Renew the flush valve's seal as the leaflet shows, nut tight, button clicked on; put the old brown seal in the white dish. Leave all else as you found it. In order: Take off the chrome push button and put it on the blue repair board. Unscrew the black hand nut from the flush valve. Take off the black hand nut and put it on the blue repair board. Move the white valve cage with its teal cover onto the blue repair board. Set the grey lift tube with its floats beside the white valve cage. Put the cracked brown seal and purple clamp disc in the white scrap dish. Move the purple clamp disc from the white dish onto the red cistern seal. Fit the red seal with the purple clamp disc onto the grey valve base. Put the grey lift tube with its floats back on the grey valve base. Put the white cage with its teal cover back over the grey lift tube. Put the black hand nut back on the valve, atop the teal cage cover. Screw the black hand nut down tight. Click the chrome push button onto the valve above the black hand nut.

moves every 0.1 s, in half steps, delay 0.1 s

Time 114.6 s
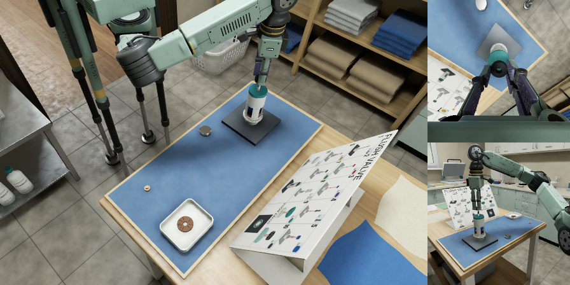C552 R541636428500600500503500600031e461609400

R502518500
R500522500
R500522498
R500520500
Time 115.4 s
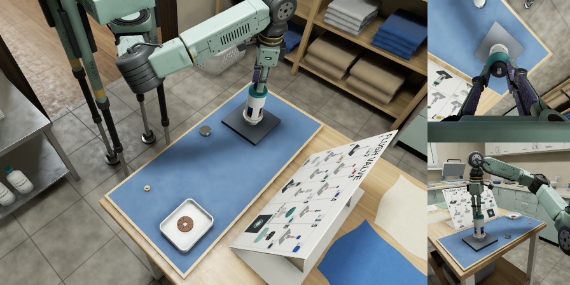C552 R541644428500600500503500600031e461613398

hold
hold
R500502500500508500500
R500502500500546500500
R500502500500588500500
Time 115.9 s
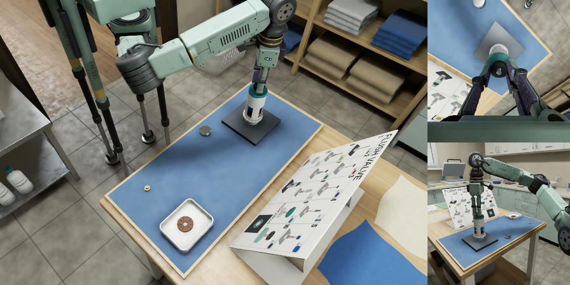C552 R541644428500600500515500599031e460612398

R500502500500610500500
R500502500500614500500e490478508
R500502500500616500500
R502502500500616500500e498496502
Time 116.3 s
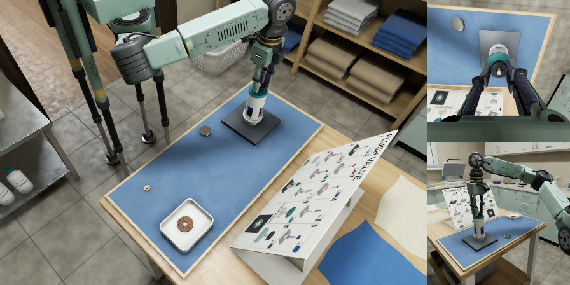C552 R541644428500600500576500566031e458606400

R502502498500614500500e500502500
R502502498500614500500e502506498
R502502498500616500500e502506498
R502502498500614500500e500502498
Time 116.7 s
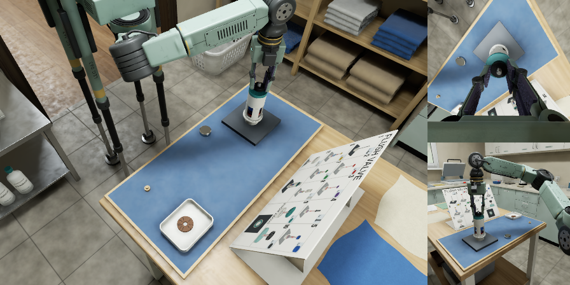C552 R540644428500600500599500488031e458607400

R502502498500612500500e500500500
R502502498500616500500e498496502
R502502498500614500500e502504498
R503502496500614500500e498496502
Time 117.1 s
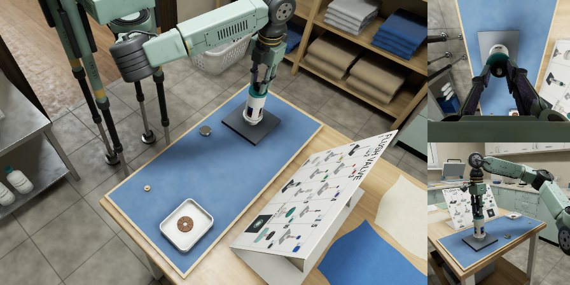C552 R540644428500600500559500419031e458606400

R501502496500614500500e500502500
R501502496500612500500e500502500
R501502496500614500500e502504498
R501502496500614500500e503506496
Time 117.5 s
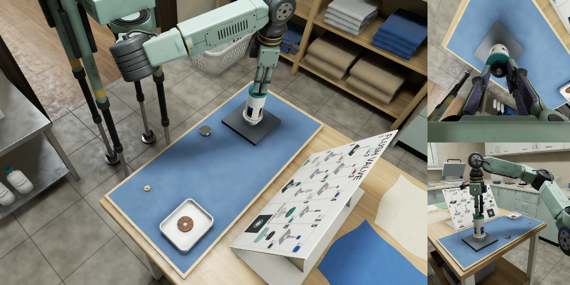C552 R541644428500600500471500404031e458606400

R501502496500614500500e500502498
R501502496500616500500e498500500
R501502496500614500500e496496501
R499502496500614500500e500504498
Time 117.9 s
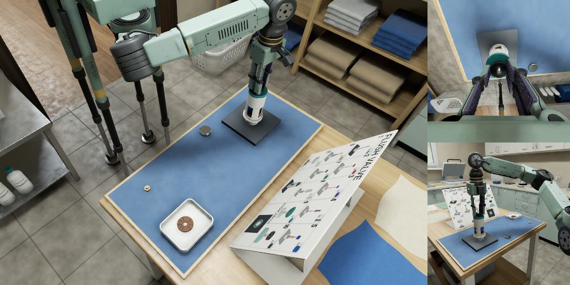C552 R541644428500600500415500447031e458606401

R498502498500616500500e498504498
R498502498500616500500e501506496
R498502498500614500500
R498502498500608500500
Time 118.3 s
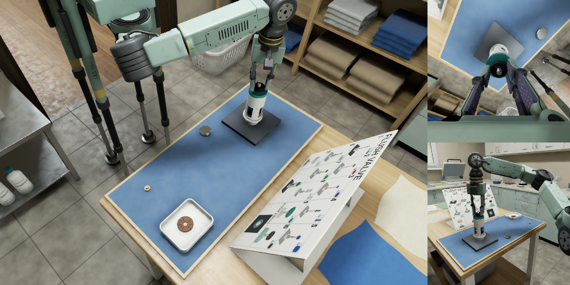C552 R541644428500600500404500527031e458605401

R498502498500570500500e490480510
R498502498500526500500
hold
hold
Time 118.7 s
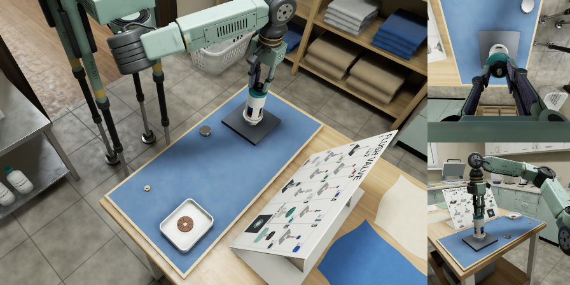C552 R541644428500600500423500563031e456603402

R498502500500498500511
R498502500500490500500
R500502500500452500500
R502498500498412500500
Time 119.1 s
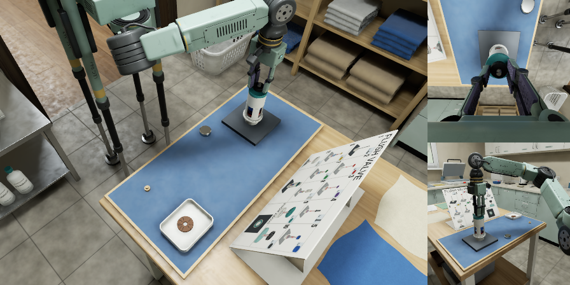C552 R540644428500600500419500559040e457604401

R500500500500390500500
R500500500500388500500
R500500500500384500500e521544484
R500498502500386500500
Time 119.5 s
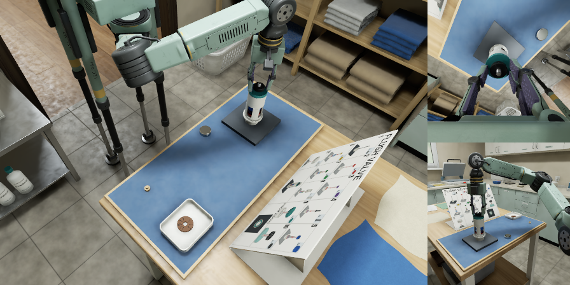C552 R541644428500600500401500484042e461612398

R500500500500386500500e509516496
R500500500498384500500
R500500500498386500500e500496502
R500500502500386500500e500500500
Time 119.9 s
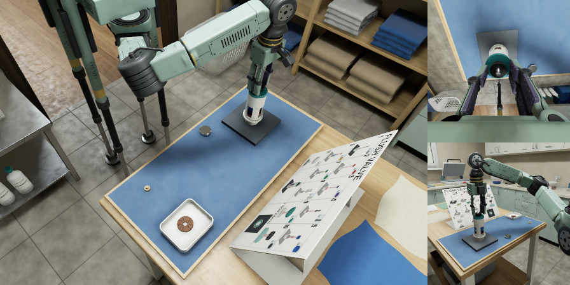C552 R541644428500600500445500416042e462615397

R500500500500386500500e496494501
R500500500500386500500e502502500
R500500500500384500500e498494502
R500500500500386500500e502504498
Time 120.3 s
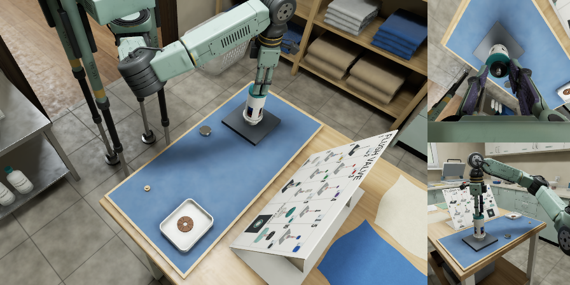C552 R541644428500600500525500403042e462615397

R500500500500386500500e498494502
R500500500500384500500
R500500500500384500500e498496502
R500500500500384500500e502500500
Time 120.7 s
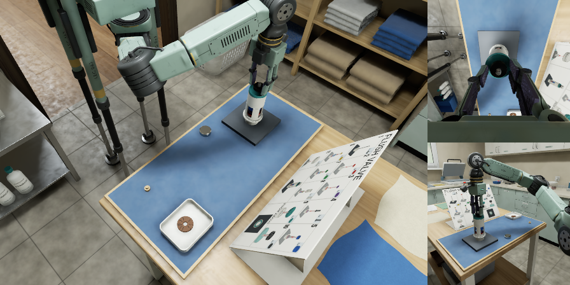C552 R541644428500600500588500453042e462615397

R500500500500388500500e498494502
R502500500500386500500e502504498
R500500500500384500500e500496502
R500500500500386500500e502502500
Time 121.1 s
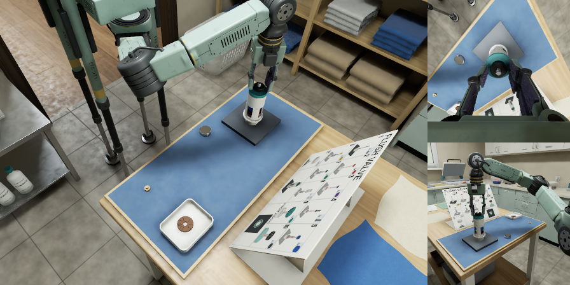C552 R541644428500600500594500534042e462615397

R500500500500388500500e498496502
R500500500500384500500
R500500500500386500500e502504498
R500500500500392500500e500498500
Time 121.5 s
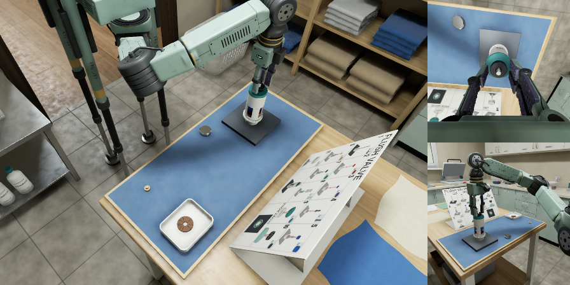C552 R541644428500600501538499592042e462616397

R498500498498432500500
R500500500
R500500500500496500500
hold
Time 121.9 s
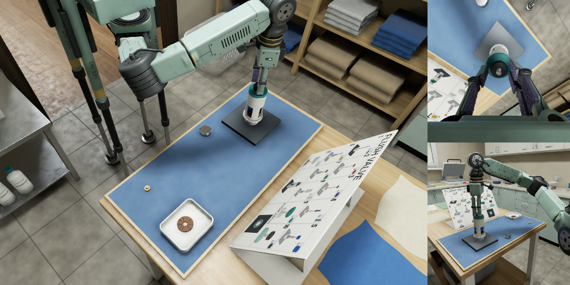C552 R541644428500600500498500600042e462616397

R500500500500500500460
R500500500500502500460
R500500500500510500460
R500500500500546500463
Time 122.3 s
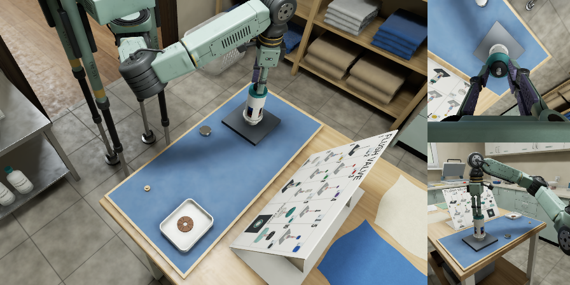C552 R541644428500600500501500600032e462615397

R500500500500586500500
R500500500500610500500
R500500500500616500500e479456516
R500500500500612500500
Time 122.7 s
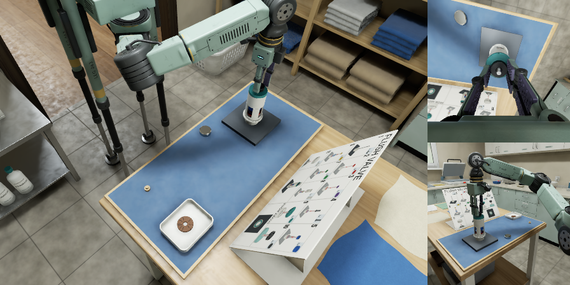C552 R541644428500600500566500575031e459608399

R500500500500614500500e493484507
R500500500500614500500e500504498
R500500500500614500500e500502498
R502500500500614500500e500504498
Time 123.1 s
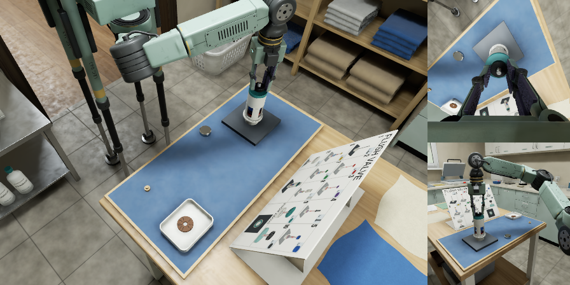C552 R541644428500600500600500502031e458606400

R502500500500614500500e498496502
R502500500500614500500e500500500
R502500500500616500500e498498502
R502500500500614500500e500502500
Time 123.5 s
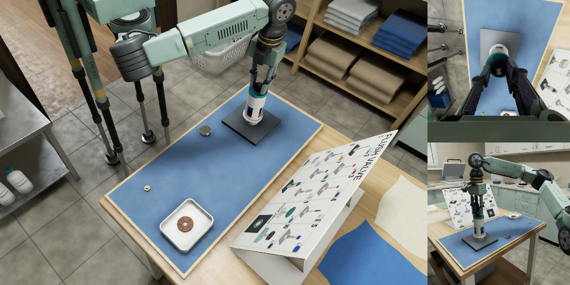C552 R541644428500600500569500428031e458606400

R502500498500616500500e502504498
R502500498500616500500e500502498
R502500498500614500500e503506496
R502500498500614500500e498496502
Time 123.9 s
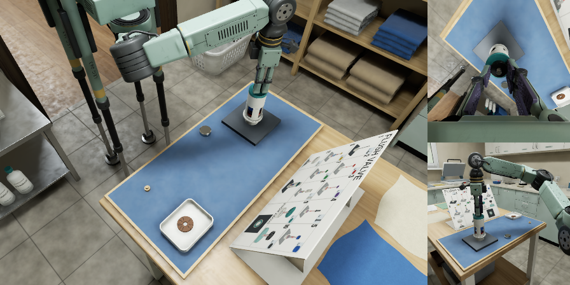C552 R541644428500600500493500400031e458607400

R502500498500614500500e500500500
R500500498498616500500e498498502
R500500498498616500500e500502500
R500500498500616500500e502504498
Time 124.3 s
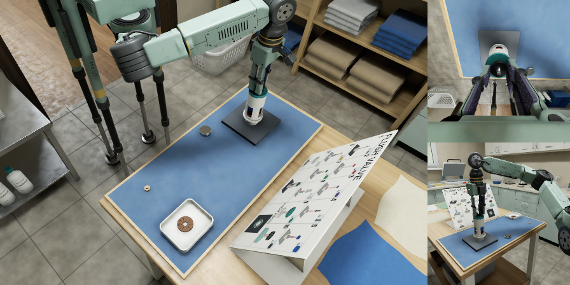C552 R541644428500600500422500437031e458606400

R500500498500616500500e500500500
R500500498500614500500e500496502
R500500498498614500500e497494504
R500500498500616500500e500496502
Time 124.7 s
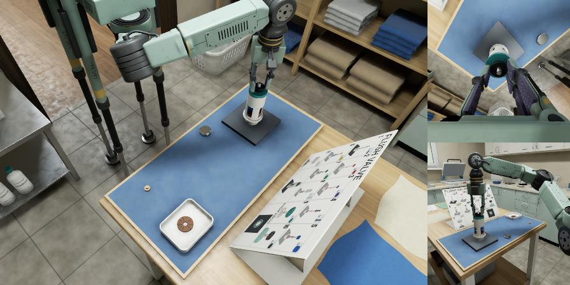C552 R541644428500600500403500525031e458606400

R500500498500606500500e498496502
R500500500500570500500
hold
R500500500500506500500
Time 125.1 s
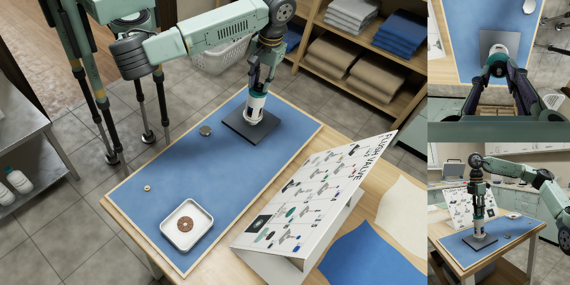C552 R541644428500600500421500562031e457605401

hold
hold
R500500500500498500510
R500500500500490500500
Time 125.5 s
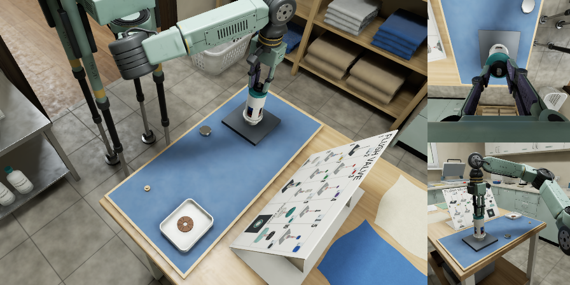C552 R541644428500600500422500562032e457605401

R500500500500454500500
R500500500500414500500e517536485
R500502500500390500500
R500502500500386500500
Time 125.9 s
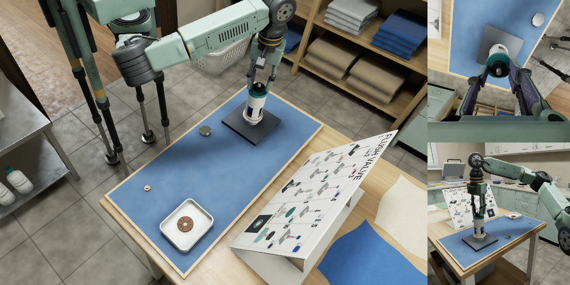C552 R541644428500600501400500504041e460611398

R500500500498384500500
R500500500498386500500e507510497
R500500500500386500500e502502500
R500500502500386500500e498496502
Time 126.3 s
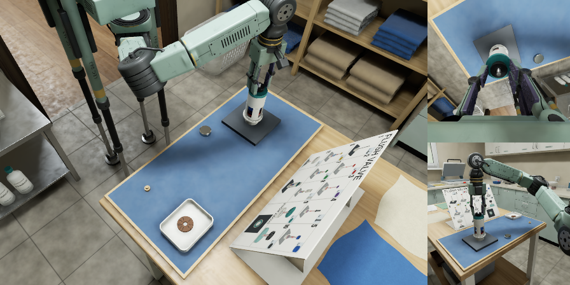C552 R541644428500600500423500436041e462615397

R500500502500386500500e500502500
R500500500500386500500e498496500
R500500500500386500500e500502498
R500500500500384500500e498498500
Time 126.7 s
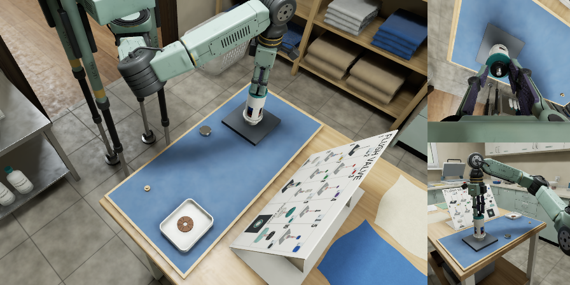C552 R541644428500600500495500400041e462615397

R500500500500384500500e500504500
R500500498500386500500e498498502
R500500500500386500500e500502500
R500500500500386500500e498498500
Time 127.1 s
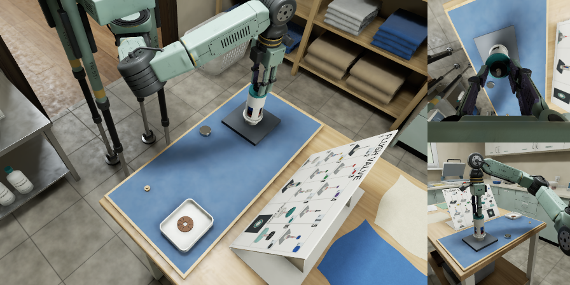C552 R541644428500600500570500429041e462615397

R500500500500384500500e500502498
R500500500500384500500e498498500
R500500500500384500500e502502500
R500500500500386500500e498496502
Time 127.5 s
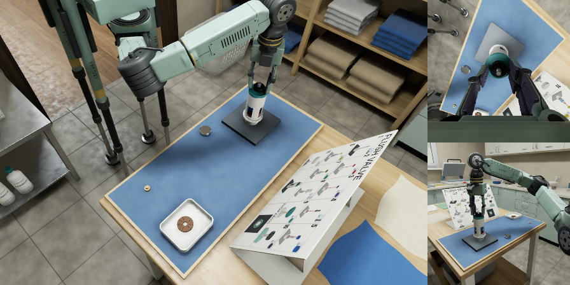C552 R541644428500600500600500504041e462615397

R500500500500384500500e500502500
R500500500500386500500e500498500
R500500500500386500500e502504498
R500500500500388500500e500498500
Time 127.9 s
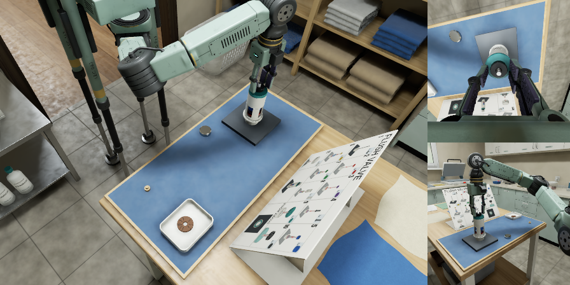C552 R541644428500600500564500577041e462615397

R500500500500386500500
R500500500500392500500
R500500500500430500500
hold
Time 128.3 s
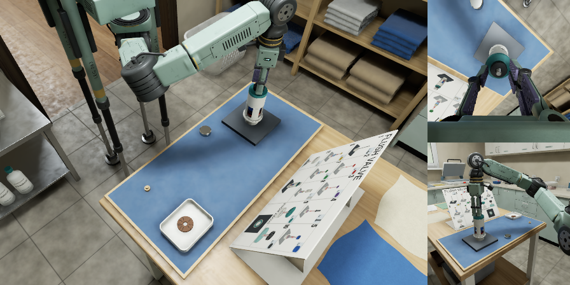C552 R541644428500600500499500600041e464619396

hold
hold
R500502500500500500460
R500500500500508500460
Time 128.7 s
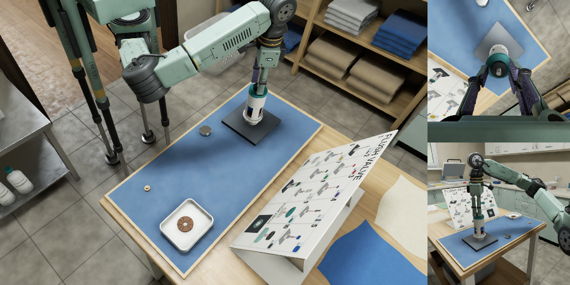C552 R541644428500600500497500600041e464619396

R500500500500546500460e489480504
R500500500500588500500
R500500500500612500500
R500500500500614500500
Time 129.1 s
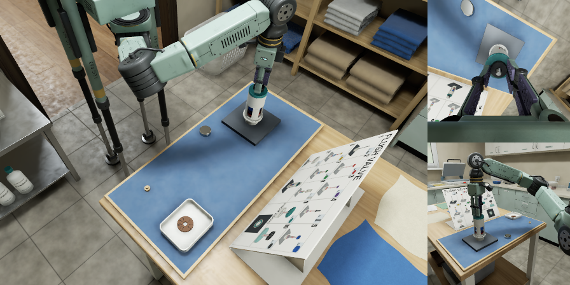C552 R541644428500600500547500588032e461613398

R500500500500616500500
R500500500500616500500
R500500500500616500500e488476510
R500500500500616500500e495488505
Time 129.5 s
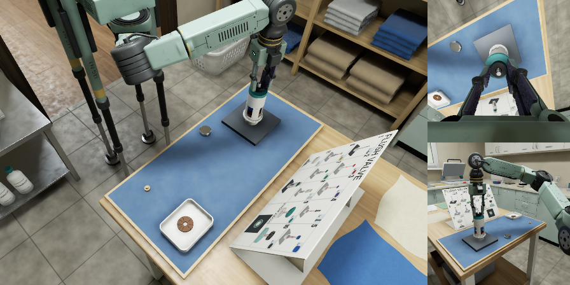C552 R541644428500600500597500524031e458607400

R500500500500614500500e500500500
R500500500500616500500e502506498
R500500500500614500500e500500500
R500500500500614500500e500498502
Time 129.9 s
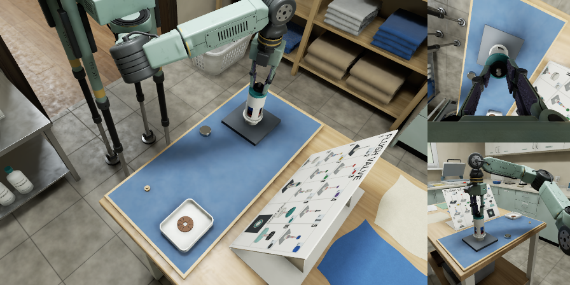C552 R541644428500600500584500446031e458607400

R500500500500616500500e500494502
R500500500500616500500e502504498
R500500500500616500500e502500500
R500500500500614500500e502502500
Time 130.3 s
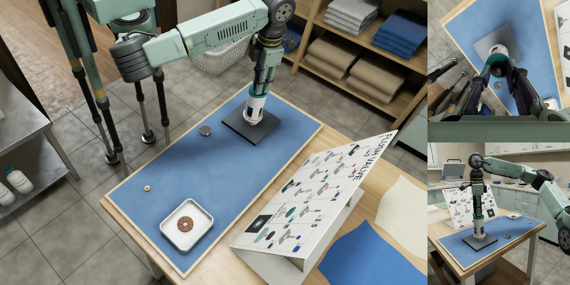C552 R541644428500600500516500401031e458607400

R500500500500614500500e502504498
R500500500502616500500e500500500
R500500500502614500500e500498500
R500500500500616500500e498496502
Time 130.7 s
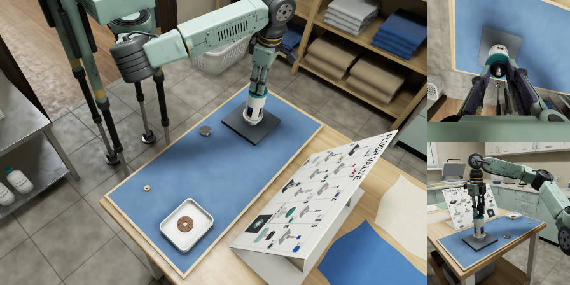C552 R541644428500600500438500422031e458606400

R500500500500614500500e502506498
R500500500500616500500e498496502
R500500500500616500500e500500500
R500500500500616500500e498498500
